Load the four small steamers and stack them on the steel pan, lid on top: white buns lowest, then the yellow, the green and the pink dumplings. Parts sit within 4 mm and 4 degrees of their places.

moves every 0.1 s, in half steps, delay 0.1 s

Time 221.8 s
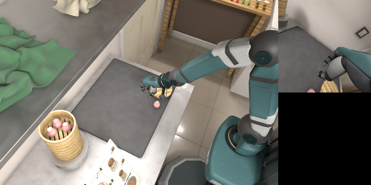C555 R528720405497600501423497564011t515528625i515565626m507543574e591596357

R573566525502516499500
R553564517502512499500
R531554510
R516536506
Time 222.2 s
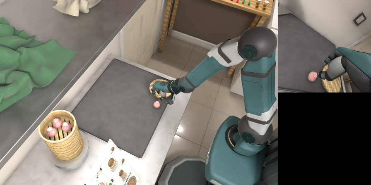C555 R538733408497600502429497570011t515528625i515565626m507543574e587600366

R507516503
hold
hold
hold
hold
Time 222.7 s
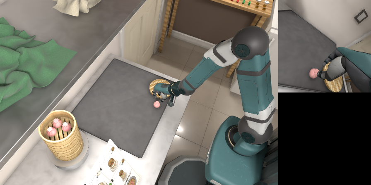C555 R539735408498600502429497571011t515528625i515565626m507543574e586601368

R500524500t500499500i500501500
R500546500
R500550500
R500538500
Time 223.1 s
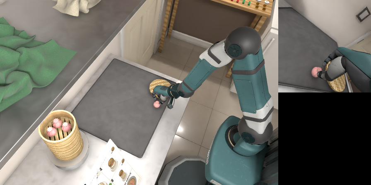C555 R539742408498600502429497571012t515527625i515566626m507543574e581606373

R502522499
hold
hold
hold
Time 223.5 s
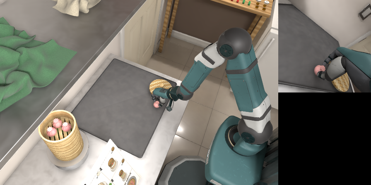C555 R539745408498600502429497571013t515527625i515566626m507543574e579608374

Rt500506500i501493500
hold
Ri501492500
Rt500505500i501492500
Rt500502499i500495498
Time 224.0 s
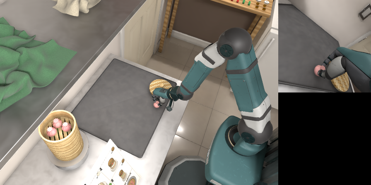C555 R539745408498600502429497571005t515532625i516560627m507543574e579608374

Rt500507498i501492497m500500498
R500500500t500510497i501490496m500500497
R500486500t501512496
R498472494t501513496i502489496m500500497
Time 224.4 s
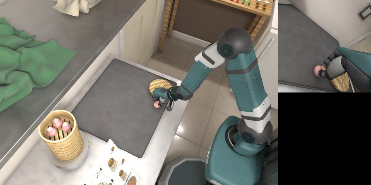C555 R539744408498600502429497571003t515532624i516558626m507543572e579607374

R492460471500494500500m500500497
R485452447500486500500t501511497m500500497
R472446424500480500500m500500497
R463442411500476500500
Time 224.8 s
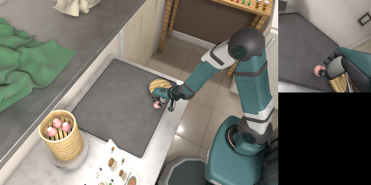C555 R536735399498600502423497564003t515533624i516558626m507544568e585600363

R455442407500472500500m500500497
R449440409499472498500
R442440409497472499500m500500497
R436440411498472501500
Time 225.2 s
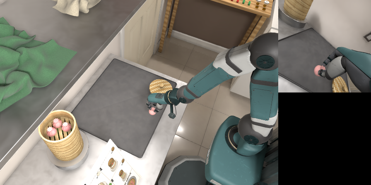C555 R527722381498600502412497548003t515533624i516558626m507544565e593593350

R433440413498472501500
R429440418498472501500m500501498
R426440420498474501500
R422440422498476501500
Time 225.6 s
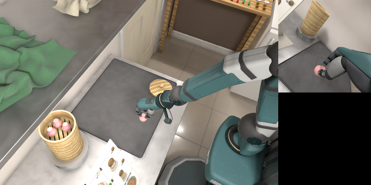C555 R513710365497600501405497530003t515533624i516558626m507545563e598591342

R419438425497478499500
R417438429497480499500
R413440434498482501500
R411442438498484501500
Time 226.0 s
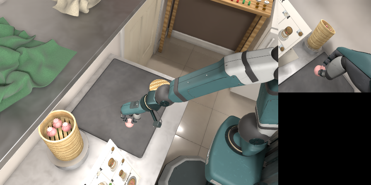C555 R497697352497600500401497516004t515533624i516558626m507545563e596592340

R409444442498486501500
R408444447498488501500
R404444452501488502500
R403446458501490502500
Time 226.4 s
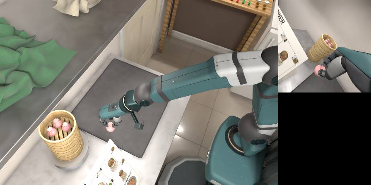C555 R477686341498600500400498506004t515533624i516558626m507545563e586595338

R399450463498492501500
R398454468498494501500
R394458476
R393466482499496503500
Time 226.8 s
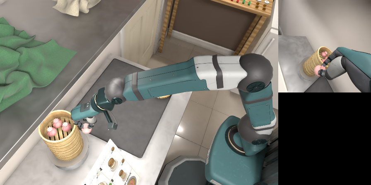C555 R456676335498600500400498502004t515533624i516558626m507545563e571602337

R396480489
R407498496
R436516503
R466528504t502511497
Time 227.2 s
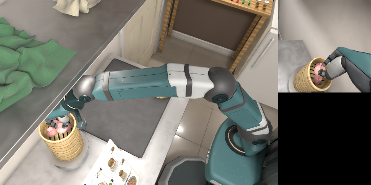C555 R437675333498600500400498501004t515533624i516558626m507545563e555615337

R488520504
hold
hold
hold
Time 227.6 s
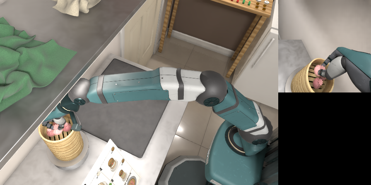C555 R436677334497600500400497501004t516533624i516558626m507545563e554617337

hold
R498524501
R498548501
R498556501
R500546500
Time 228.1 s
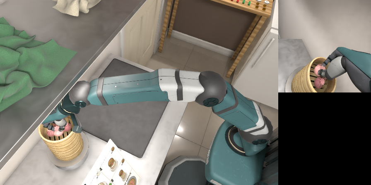C555 R435684334497600500400497501004t516533624i516558626m507545563e553618337

R503534501
R503522501
R500510500
hold
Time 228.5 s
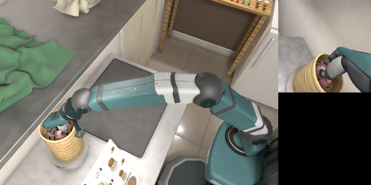C555 R435690334497600500400497501004t516533624i516558626m507545563e552619337

R500500500
hold
Rt501509498i501492498
Rt500503499i500497499
Rt500499500i500501500
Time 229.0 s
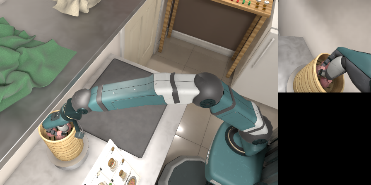C555 R435690334497600500400497501004t516533624i516559626m507545563e552619337

Rt500496500i500503500
Rt500495500i500505500
Rt500495500i499507500m500499505
Rt500498500i499505500m500499504
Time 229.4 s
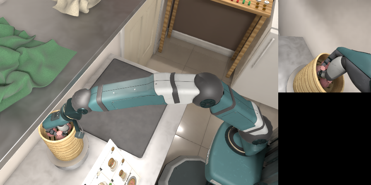C555 R435690334497600500400497501011t515528624i516563626m507544564e552619337

Rm500499508
R500498500t500501500
R500486500t500501500i500499500
R499468503499500498500m499500502
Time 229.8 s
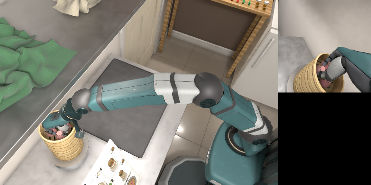C555 R435690334497600500400497501012t515528624i515566626m507543571e552619337

R496448508500502493500m499500502
R491438516500502486500
R489448522500504483500m500500502
R488464525500504486500
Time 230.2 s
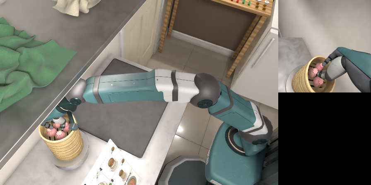C555 R434678337505600500400505502011t515528624i515565626m506543573e549623338

R493482517
R498494508
hold
hold
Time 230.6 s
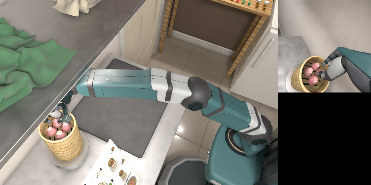C555 R433676339508600500400508504011t515528624i515565626m506543574e546626339

R501502519500504500500t500495500i500505500
R506504537499506498500i500506500
R512508560500510500500t500495500
R519510574498514501500
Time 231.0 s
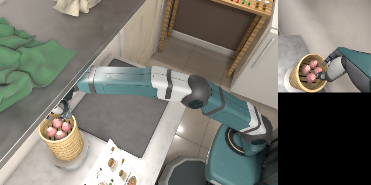C555 R435677346509600499401509508018t515524624i515570626m506543574e547625341

R529512592497520502500
R538514600497522502500
R545516605496524505500
R552516603496526505500
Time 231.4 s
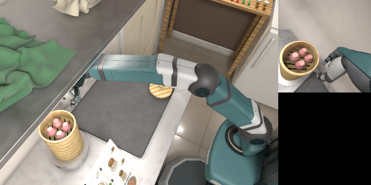C555 R442680365506600495403507523019t515523624i515571626m506543574e554618348

R556516600496528505500
R560518597496526505500
R564520597496526505500
R569518593496528505500
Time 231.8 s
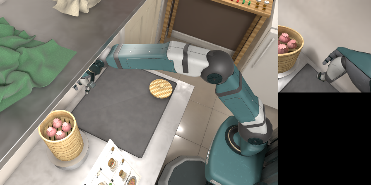C555 R453684385500600491409504541020t515523624i515571626m506543574e563610354

R573518588496528505500
R576520586496528505500
R580522584496528505500
R583522579496526505500
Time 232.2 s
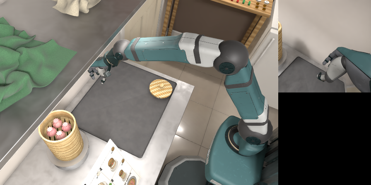C555 R469688402494599488419502559020t515523624i515571626m506543574e572605358

R588522575496526505500
R589524572497528507500
R591526568497528507500
R595526563496528505500
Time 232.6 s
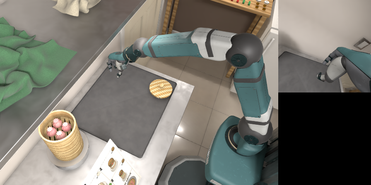C555 R486693416486598488432500574020t515523624i515571626m506543574e581601361

R597526560496528505500
R599530556497528507500
R601534552497528507500
R602534546499528506500
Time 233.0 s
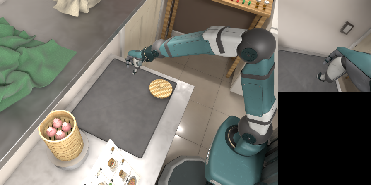C555 R506699427479597489449499586020t515523624i515571626m506543574e588598362

R603538541499528506500
R603542536499528506500
R603548529497528507500
R601554523500528507500
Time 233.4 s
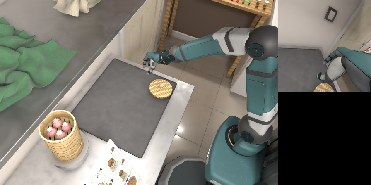C555 R527708434472596492467498594020t515523624i515571626m506543574e594597364

R595564517499524506500
R587574513499522503500
R567578509499516503500
R549578505501510502500
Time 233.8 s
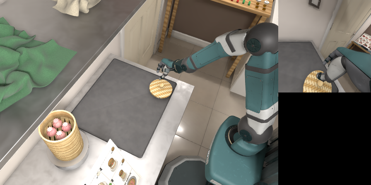C555 R543722436467594497482497598020t515523624i515571626m506543574e594600372

R528566502500506500500
R516550501
R506526501
R503510501
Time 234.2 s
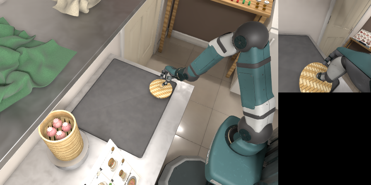C555 R547733437467594498485497599020t515523624i515571626m506543574e591605379

hold
hold
R500524500
R500546500
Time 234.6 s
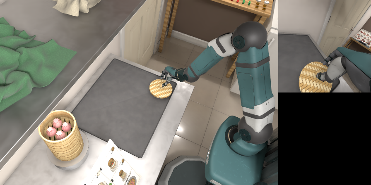C555 R547735437467594498485497599020t515523624i515571626m506543574e590606381

R500550500
R500538500
R500520500
hold
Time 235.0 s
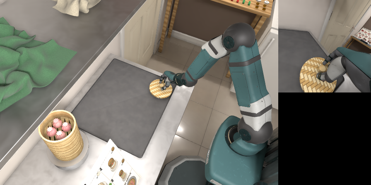C555 R547743437467594497485497599020t515523624i515571626m506543574e586612386

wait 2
Rt500506500i500493500
hold
Ri500493499
Rt500505500i501492499
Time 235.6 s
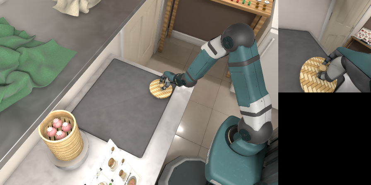C555 R547743437467594498485497599012t515527624i515566626m506543574e586612386

Rt500504500
Rt500501500i500499500
Rt500504498i500496498
Rt501509497i501492497m500500497
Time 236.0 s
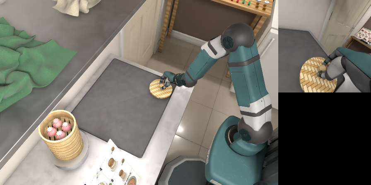C555 R547743437467594498485497599010t515528625i516563626m506543574e586612386

Rt501510497i501490497
Ri501492498m500500497
R500492500t501509498m500500497
R500478500502498499500m500500497
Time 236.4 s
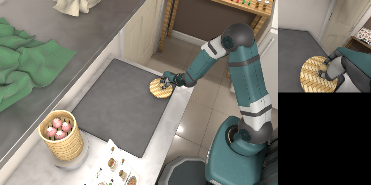C555 R547743437467594498485497599006t516530624i516560625m506543570e587612386

R501458497i501492498m500500497
R499434496
R494414487500498500500m500500497
R489402476500494500500
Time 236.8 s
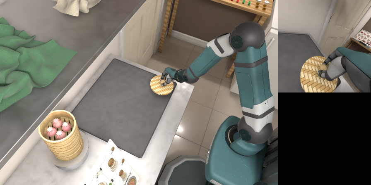C555 R547730436468595498484497599006t516531624i516560625m506544567e592603377

R479398463500490500500
R470402450500488500500m500500497
R458410439500484500500
R450420430497480499500
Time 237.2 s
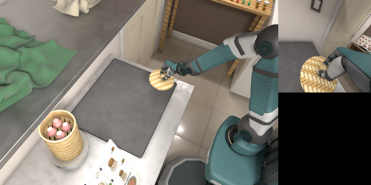C555 R541710426468595496475496597006t516531624i516560625m507544564e601593358

R442430423497478499500m500501499
R437438419498476501500
R430446417500474500500
R425452416500472500500
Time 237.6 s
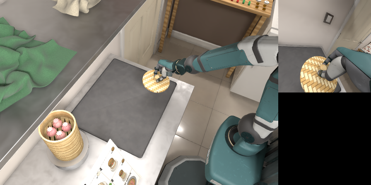C555 R530697410469595490460496591007t516531624i516560625m507544563e607590345

R420456416498472501500
R418460416498472501500
R415464415498472501500
R413466416498474501500
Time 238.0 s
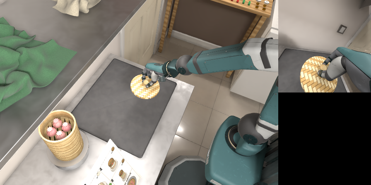C555 R514688394472595484442496582007t516531624i516560625m507545563e608589342

R412468418498474501500
R410470419498474501500
R407472418498476501500
R404474421498478501500
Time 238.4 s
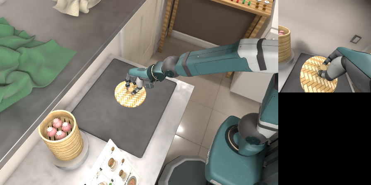C555 R497682378475595479429497570007t516531624i516560625m507545563e603590342

R403476423498478501500
R403476426500480500500
R402478429498480501500
R401478430499482503500
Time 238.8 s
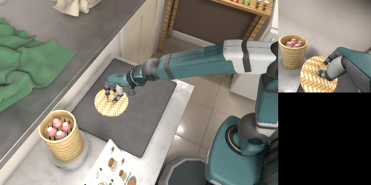C555 R477677364479595476419497559007t516531624i516560625m507545563e592593343

R400480433499484503500
R397482435498486501500
R396484438498488501500
R394484442499488503500
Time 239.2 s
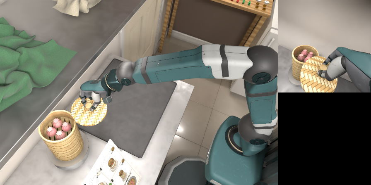C555 R457672351482595474414498551007t516531624i516560625m507545563e577599342

R399486448499490503500
R404492457499492503500
R418500466499494503500
R441506478501496502500
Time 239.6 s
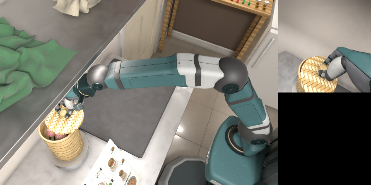C555 R438670342483595472411497545007t516531624i516560625m507545563e561610341

R465508488
R485504496
hold
R500500500
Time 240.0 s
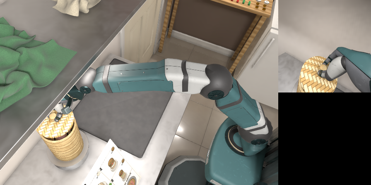C555 R433671341483595472410497544007t516531624i516560625m507545563e557613340

R500500500500500500500
hold
R500500500
R500508500499500498500
R499520498498500494500
R497528499500500493500
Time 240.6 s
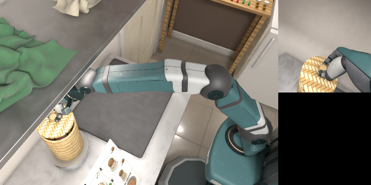C555 R433673340485595472410499544007t516531624i516560625m507545563e556614340

R498530501499500496500
R501526502
R503520501
R500512500
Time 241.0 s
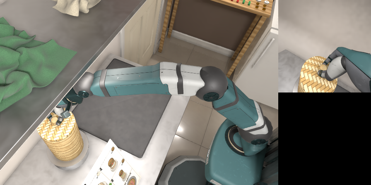C555 R433679341487595472410501544007t516531624i516560625m507545563e555616340

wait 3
Rt500505499i501496499
Rt501500500i500499500
Rt500498500i500502500
Rt500496500i500504500
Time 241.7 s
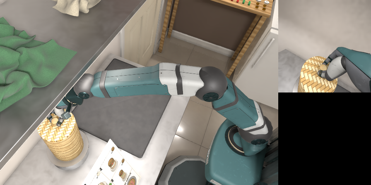C555 R433679341487595472410501544009t516529624i516561625m507545563e554616340

Rt500489500i500512500m500500502
Rt500476500i500525500m500497504
Rt500480500m500498507
Rm500499507
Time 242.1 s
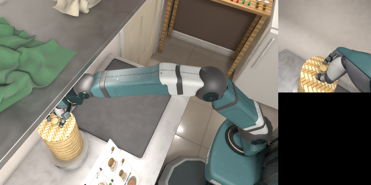C555 R433679341487595472410501544037t516511624i515582626m507542567e554616340

Rm500501506
Rm500501505
hold
hold
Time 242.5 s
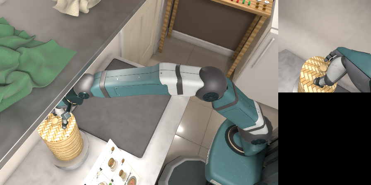C555 R433679341487595472410501544044t516506624i516587625m507543574e554616340

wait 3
R500498500
R500494500
R500484500
R507474507
